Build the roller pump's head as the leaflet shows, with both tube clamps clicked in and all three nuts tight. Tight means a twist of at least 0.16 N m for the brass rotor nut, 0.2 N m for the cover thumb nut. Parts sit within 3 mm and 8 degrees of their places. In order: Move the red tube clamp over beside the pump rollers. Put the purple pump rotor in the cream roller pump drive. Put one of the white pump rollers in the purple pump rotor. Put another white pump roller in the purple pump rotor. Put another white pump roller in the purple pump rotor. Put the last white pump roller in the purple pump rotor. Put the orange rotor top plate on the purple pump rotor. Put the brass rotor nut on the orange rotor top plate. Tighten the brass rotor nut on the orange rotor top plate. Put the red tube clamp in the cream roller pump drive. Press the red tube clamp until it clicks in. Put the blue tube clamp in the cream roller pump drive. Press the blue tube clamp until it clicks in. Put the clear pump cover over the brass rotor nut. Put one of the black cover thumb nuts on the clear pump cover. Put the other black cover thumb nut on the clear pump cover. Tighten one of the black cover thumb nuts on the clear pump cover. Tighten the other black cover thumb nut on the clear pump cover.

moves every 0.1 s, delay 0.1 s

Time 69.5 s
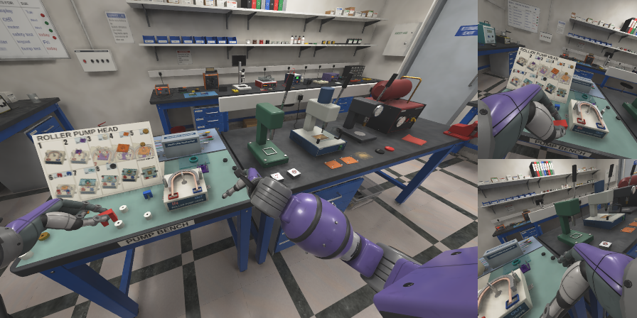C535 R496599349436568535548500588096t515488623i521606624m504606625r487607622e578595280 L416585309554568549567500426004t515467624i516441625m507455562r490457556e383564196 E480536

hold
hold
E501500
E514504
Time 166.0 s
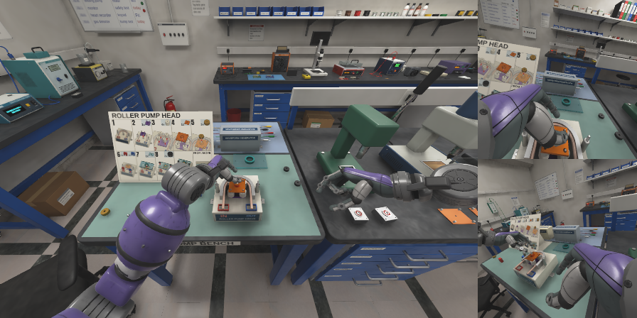C541 R559591313432571482474500597026t515518624i515575625m506544574r490540566e624547229 L497598340564574522530502405018t516477624i516431625m506456571r490459562e434604256 E500541

Lm500500502
Lm500500501
Lt499503501i500494501m500500505r500500501
Lt499514502i502483502m499498520
Lt499526501i505473501m498478542
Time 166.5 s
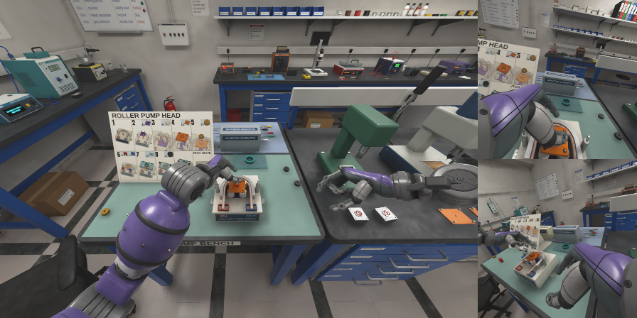C541 R559591313432571482474500597026t515518624i515575625m506544574r490540566e624547229 L497598340564574522530502405021t515478625i515427626m506457576r490460566e434604256 E500541

Lt500531498i505472498m497449546
Lt500523497i506480497m501448531
Li505490498m502460509
Lm502479500
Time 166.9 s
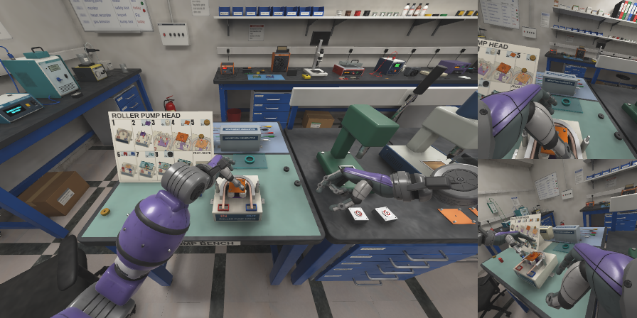C541 R559591313432571482474500597026t515518624i515575625m506544574r490540566e624547229 L497598340564574522530502405092t515509624i521396625m505409626r490460566e434604256 E500541

Lm501489499
hold
hold
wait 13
L488502499500500502500t500491501i500507501m500505500
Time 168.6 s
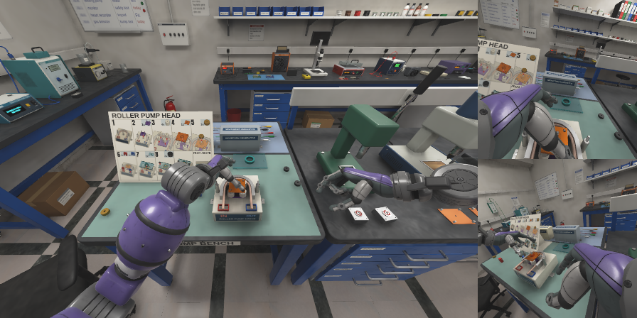C541 R559591313432571482474500597026t515518624i515575625m506544574r490540566e624547229 L497598340564574522530502405096t515512623i524394624m506394625r490460566e434604256 E500541

L475505498499500504500t500486501i500512501m500510500
L460508496498501507500t500485501i500514501m500512500
L452510495497501508500t500488500i500511500m500512500e462490490
L447510495497500509500t500487500i500511500m500512500e459487488
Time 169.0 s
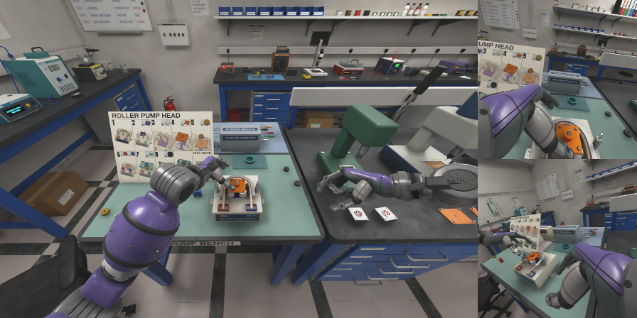C541 R559591313432571482474500597026t515518624i515575625m506544574r490540566e624547229 L488600339560578521530503405080t515499624i524406626m506403625r490460566e427603254 E500541

L446511495497500509500t500486500i500511500m500512500
L447511495497500509500t500488500i500511500m500512500
L446511495496500510500t500496500i500510500m500512500
L446511495496501510500t500498500i500505500m500505500
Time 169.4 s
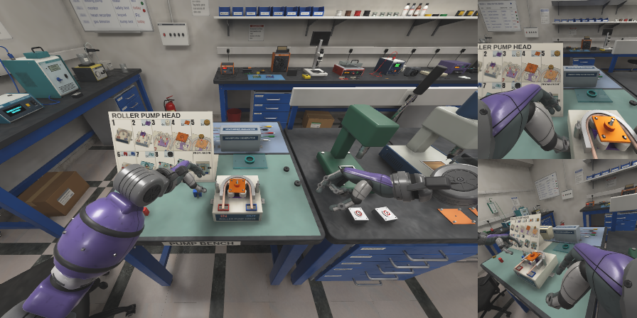C541 R559591313432571482474500597026t515518624i515575625m506544574r490540566e624547229 L463606337548586517529502404048t515483624i524421626m506419625r490460566e408596246 E500541

L448511495497501509500t500498500i500503500m500505500
L448511495497500509500i500502500m500501500
L447511494497500509500t500499500i500501500m500502500
L446511494497500509500t500498500i500502500m500501500
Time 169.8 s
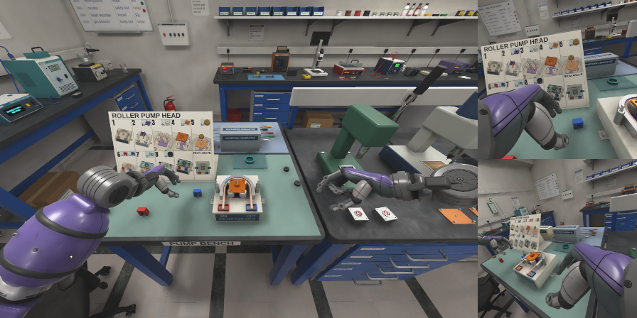C541 R559591313432571482474500597026t515518624i515575625m506544574r490540566e624547229 L443610335538592513528502404041t515481624i524426626m506425625r490460566e399590241 E500541

L446511495497500510500t500499500i500500499
L448511495497500509500
L447512495497500509500i500499500
L447512495497500509500
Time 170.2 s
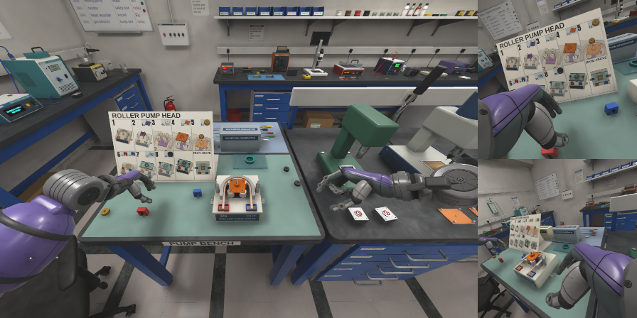C541 R559591313432571482474500597026t515518624i515575625m506544574r490540566e624547229 L417615332524597508527501404039t515480624i524427625m506426625r490460566e388579233 E500541

L447511495497500510500
L446511495497500510500
L447511494497501509500
L449511495497500509500
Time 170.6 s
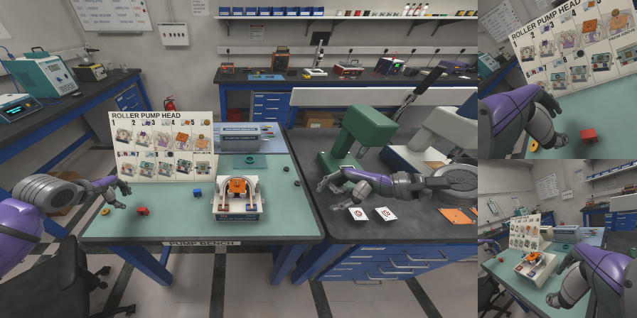C541 R559591313432571482474500597026t515518624i515575625m506544574r490540566e624547229 L397619331512599504527501404039t515480624i524426625m506426625r490460566e384574231 E500541

L453511495497500509500
L468514497498500506500
L481515498499500504500
L492511499
